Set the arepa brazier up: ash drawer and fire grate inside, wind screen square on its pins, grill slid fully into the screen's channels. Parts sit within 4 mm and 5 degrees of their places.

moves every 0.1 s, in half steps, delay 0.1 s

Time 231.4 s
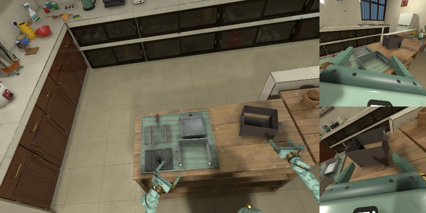C554 R648816391494541591599515500110e677817278 L473792349558507581579520442110e442844258

R513560473469492482500e504490502
R511540479478494487500
R506524487486496493500
R503508495
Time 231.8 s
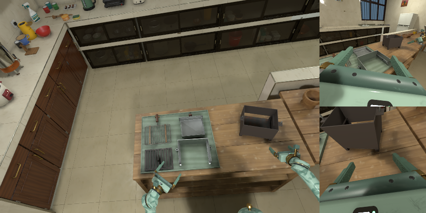C554 R651830386497562578600501503110e678815278 L473792349558507581579520442110e442844258

hold
hold
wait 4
R499496497
hold
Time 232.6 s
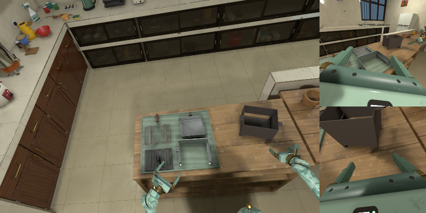C554 R651831385497564577600500503110e678814278 L473792349558507581579520442110e442844258

R500498500
hold
hold
R499494497 L501494498
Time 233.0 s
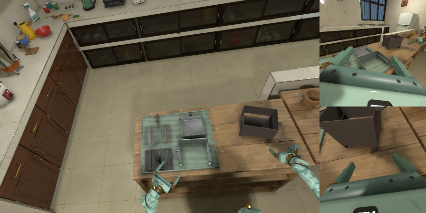C554 R651831385497564577600500503110e678814278 L473792349558507581579520442110e442844258

R499484497e498484499 L501486498e496484494
R501472498e497468496 L499474497e495470488
R499462497e496456496 L498464495e493458487
R499456497e494452495 L500458496e491454491
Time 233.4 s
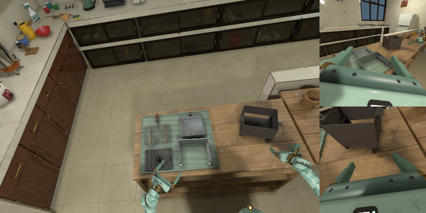C554 R651827385497564577600500503110e678811278 L473788348558507581579520442110e441840257

R500448500e493448496 L500450500502500501500e487448494
R500446500501500498500e495446497 L500446500e486446497
R499448497e495448497 L499448497e487448498
R499456497e493454496 L499454497e491452496
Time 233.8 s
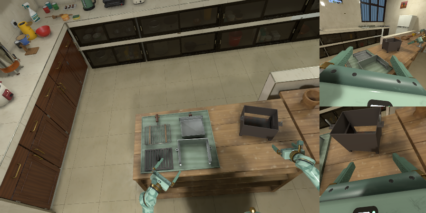C554 R651815385498564577600500503110e677799277 L473777348558506581579521442110e438829256

R500458500e493454496 L500458500e494454495
R500458500e493454496 L500458500e494454495
R500458500e493456496 L501458498e496454496
R499458497e493456496 L501458498e496456496
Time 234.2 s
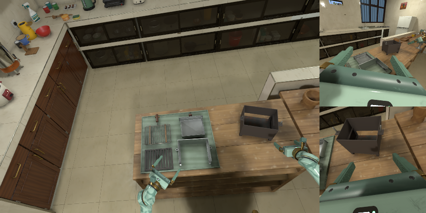C554 R651806385498564577600500503110e675789276 L473767348558506581579521442110e437819255

R501456498e493454496 L500456500e493454496
R500458500e493454496 L498458499e494454495
R500460500e494456499 L498460499e496456496
R500462500e495456497 L500460500e496456496
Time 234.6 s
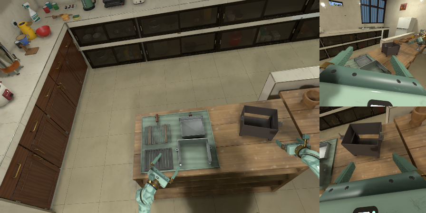C554 R651797385498564577600500503110e674780275 L472758348558506581579520442110e436809254

R500460500e495456497 L500460500e496456496
R501458498e494458499 L501458498e496456496
R501460498e494458499 L501458498e496456498
R500460500e494456499 L500460500e497456496
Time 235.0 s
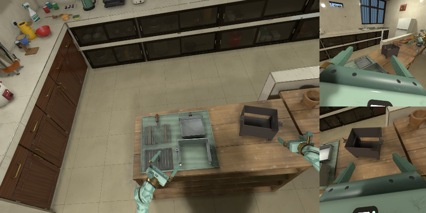C554 R651788385498564577600500503110e672770275 L473750348558506581579521442110e434799253

R500462500e494456499 L500462500e497456496
R500460500e494456499 L500458500498500499500e495454497
R501460498e494456499 L500458500e495454497
R501460498e494456499 L500460500e496454496
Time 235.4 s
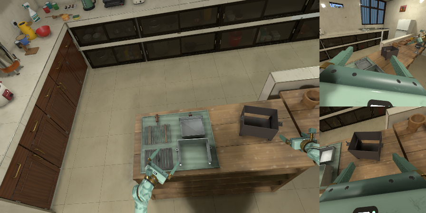C554 R651780385498564577600500503110e671761275 L473741348558507581579520442110e434790253

R498466499e494458499 L500466500e500458491
R498474499497500501500e494466499 L500476500e501466489
R500484500e496480500 L500486500e499478493
R502496501500500500500e500492500
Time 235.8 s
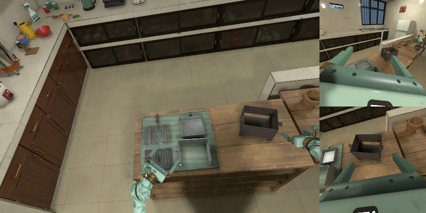C554 R651774385497564576600500503110e670752274 L473735349558507581579520442110e433781251

hold
R500496500
hold
hold
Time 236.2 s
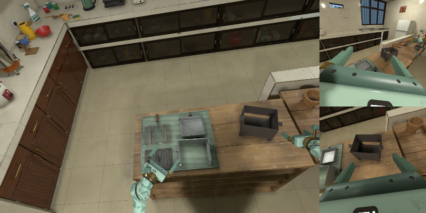C554 R651774385498564577600500503110e670751274 L473734349558507581579520442110e433780251

B500501500
B501506500
B502513499
B503522499
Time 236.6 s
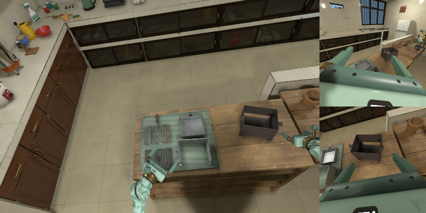C554 R650774385497564577600500503110e669751275 L472734349558507581579520442110e432780251

B504530498
R496498500 B505538498
B506544498
B507549497
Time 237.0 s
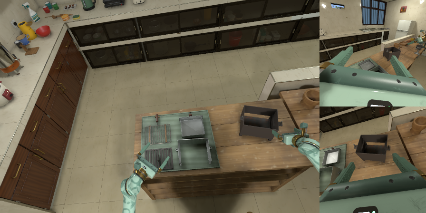C554 R638774390498564577600500503110e658751278 L459734354558507581579520442110e421780256

B508552497
B508555497
B508556497
B508557497
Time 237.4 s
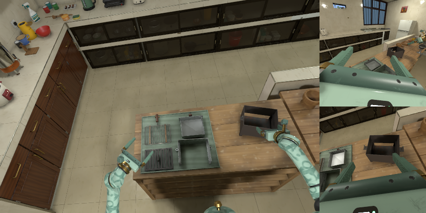C554 R617774397499564577600500502110e637751284 L438734363559507580578520441110e400780265

B507555497
B507552497
B507548497
B506542498
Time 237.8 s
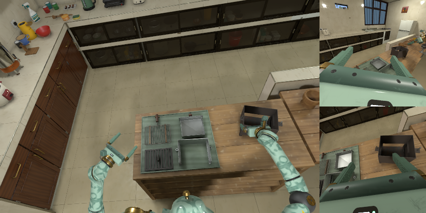C554 R596773404499564577600500501110e615751291 L416734371560507580578520440110e377780274

B505536498
B504530499
B503522499
B502512499
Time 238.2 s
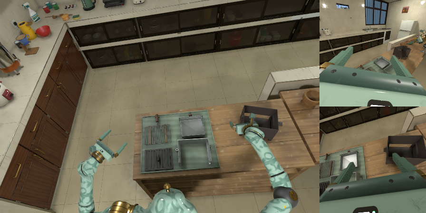C554 R583773409500564577600500500110e600751297 L403734377560507580577520440110e362780280

hold
hold
hold
hold
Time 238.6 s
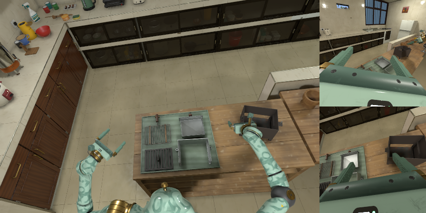C554 R582774409500564577600500500110e597751297 L403734378560507579577520440110e359780282

hold
hold
hold
hold
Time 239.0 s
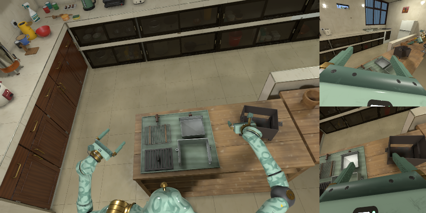C554 R582774409500564577600500500110e597751297 L402734378560507580577520440110e360780282

hold
hold
R487516494500500500460
R472534488500500500460
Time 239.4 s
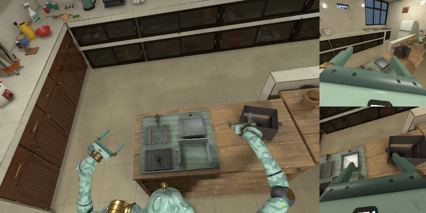C554 R581774409500564577600500500110e597751297 L402734378560507580577520440110e360780282

R458554481500500500460
R445566477497500501461
R438574476
R438578476
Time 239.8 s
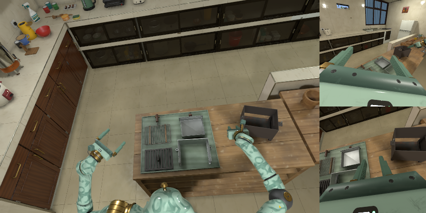C554 R572786405500565576600500500035e596757296 L402734378560507580577520440110e360780282

R437580473
R439576474
R439576474497500501500
R437578475
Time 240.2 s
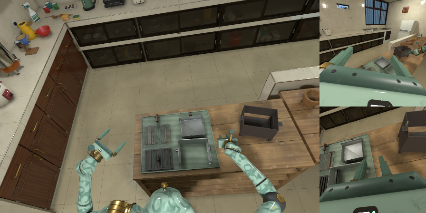C554 R559803400500565576600500500035e592766294 L402734378560507580577520440110e360780282

R437576475
R441574475
R445570475
R454558481498500499500
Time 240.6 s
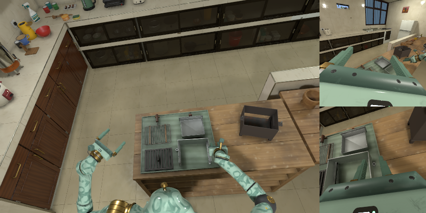C554 R545820395500566575600500500035e584776293 L402734378560507580577520440110e360780282

R467542486
R478526491
R489514495
hold
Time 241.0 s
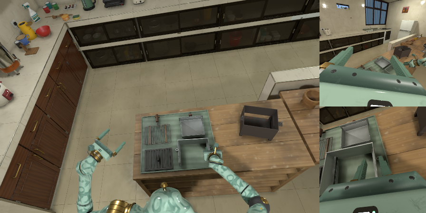C554 R539828393500567574600500500035e579781292 L402734378560507580577520440110e360780282

hold
hold
R505518507499502502500
R507536517
R507548526500502500500
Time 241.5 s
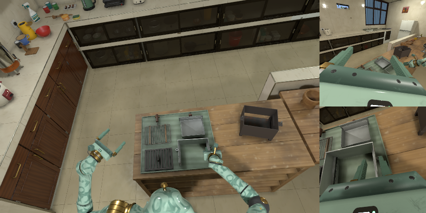C554 R539830393501567574600500499035e578782293 L402734378560507580577520440110e360780282

R504550531
R503546530
R501536525
R501526521
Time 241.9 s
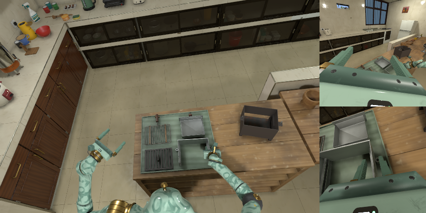C554 R540840400501567574600500498035e571783297 L402734378560507580577520440110e360780282

R500518518
hold
hold
R501500498
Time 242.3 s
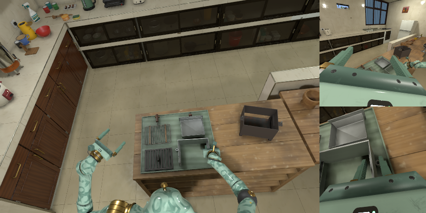C554 R540845403501567574600500498035e567783300 L402734378560507580577520440110e360780282

hold
R500500500500500500465
hold
hold
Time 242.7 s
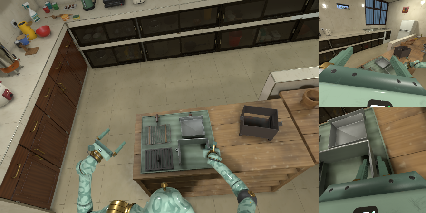C554 R540845403501567574600500498012e567783300 L402734378560507580577520440110e360780282

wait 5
R501500498
hold
hold
R501486498
R500468500
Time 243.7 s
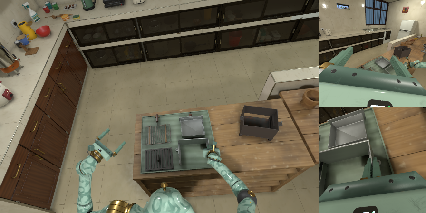C554 R541845403502567574600500498003e567783300 L402734378560507580577520440110e360780282

R499444502
R498426499
R500422500
R499428502e521486497
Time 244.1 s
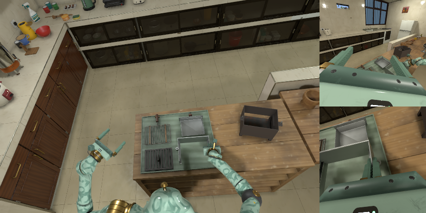C554 R541833403502567574600499498003e571780300 L402734378560507580577520440110e360780282

R499446502
R497462501
R500478500
hold
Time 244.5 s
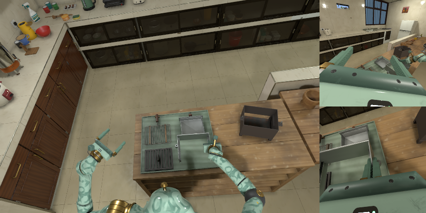C554 R540823403502567574600499498003e575778300 L402734378560507580577520440110e360780282

hold
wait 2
R499498497502500505500 L507498499503502499500
L515496501506506496500e502502501
L526494502509508491500e502502501
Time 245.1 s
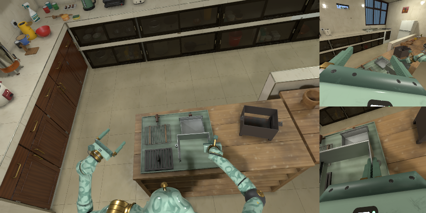C554 R541823403502567574600500498003e575778300 L402734378561506579577520440110e360780282

L534492504513510487500e502504501
L538490505517512484500e505506503
R500496500500500504500 L538488508518512478500e507506504
L537490512517508471500e508508502
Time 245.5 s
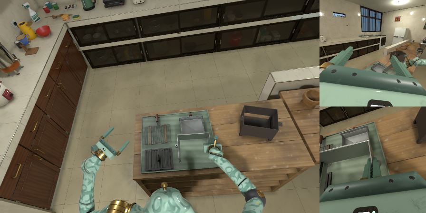C554 R541823403501567574600500498003e575778300 L409733379566493575574519436110e360780282

L532494516514502467500e510510503
L522504522512494463500e510512503
L512518530505486462500e511512501
L500540540495478462500e513512502
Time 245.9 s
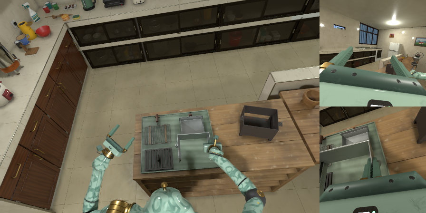C554 R541823403501567574600500498003e575778300 L416732383563470571576509436110e362782283

L495564545484472465500
L490594546474468471500e512512499
L490624542463464479500e513512497
L495652531454462490500e510510498
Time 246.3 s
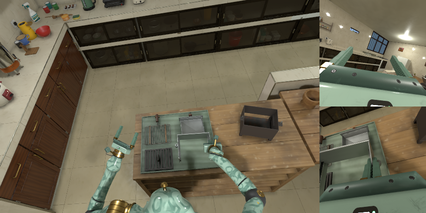C554 R541823403501567574600500498003e575778300 L416746393539465585586482453110e365785283

L503670513446466500500e507506499
L506682492439470510500e505504498
L510682471436476517500e504504500
L515676452437484522500
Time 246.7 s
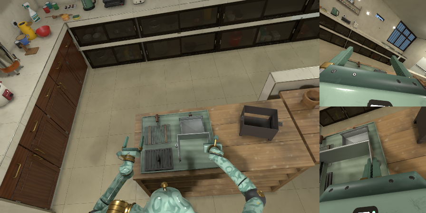C554 R541823403501567574600500498003e575777300 L416782397515500599594469486110e368788282

L517658439441492524500
L515638429444496526500
L512616428451500527500
L510590436461504520500
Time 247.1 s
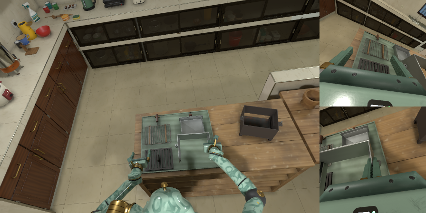C554 R541823403501567574600500498003e575778300 L420817384503544590599485504110e369789282

L509568446470504516500e501500503
L505542462479502512500
L501518480490502506500
L499506493
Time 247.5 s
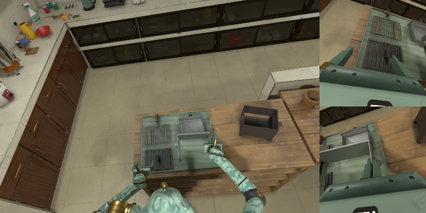C554 R541823403501567574600500498003e575777300 L422832373498563578600499504110e370789281

hold
L500498500
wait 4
L501498498
hold
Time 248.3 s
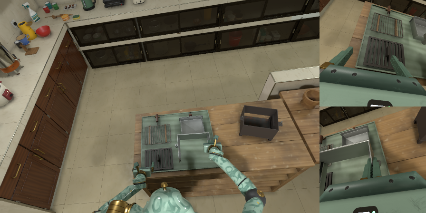C554 R541823403501567574600500498003e575777300 L422833372498564577600500503110e370789281

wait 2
B500502500
B499508500
L498498499 B497515500
B496521500
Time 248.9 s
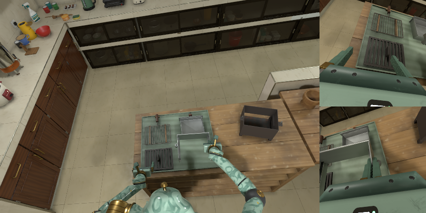C554 R540823403501567574600501498003e574777300 L421833372497564577600500503110e368789281

B495527499
R496496498 B495532499
B494537499
B493541500
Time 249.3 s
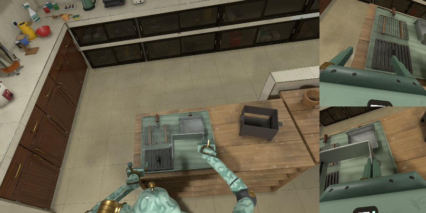C554 R529823404501567574600501498003e563777301 L409832373498564577600500503110e357789282

B492544499
B492547499
B492549499
B492549500
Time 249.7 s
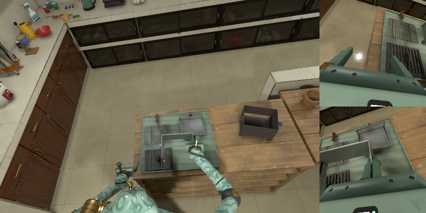C554 R510823405501567574600501498003e544778301 L391832374498564577600500503110e338789284

B491548499
B492547499
B492544499
B493542500
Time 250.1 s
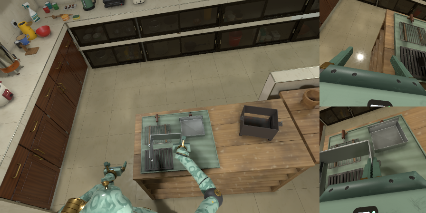C554 R489823406502567574600500498003e523778302 L370833375498564577600500503110e317789285

B494538500
B495532499
B495527499
B496521500
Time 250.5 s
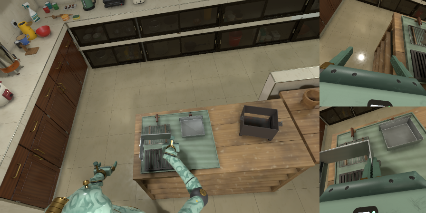C554 R472823407502567574600500497003e506778303 L353833377498564577600500502110e300789286

B497515500
B498509500
B499504499
B500503496
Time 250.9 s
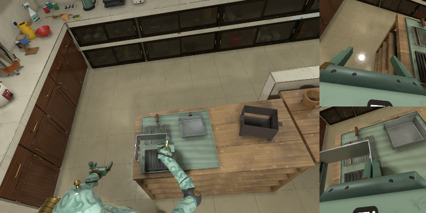C554 R465823407502567574600500497003e499778304 L346833377498564577600500502110e293789287

B499505491
B498509486
B497514480
B496517475
